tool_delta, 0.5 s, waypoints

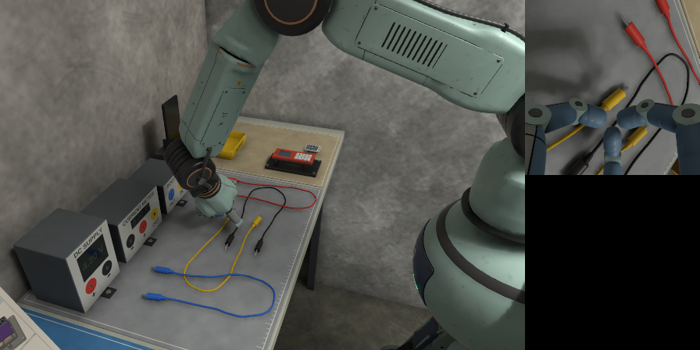R -78 595 760, 21 84 50, 96 -28 7, 12, tips 0 -15 130, 12 7 130, -12 7 130. Base. Camera 625, 0 54 84, 100 0 0

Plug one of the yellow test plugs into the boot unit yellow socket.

R495494525500500501502t500499502i501501503m498501503 B500500500
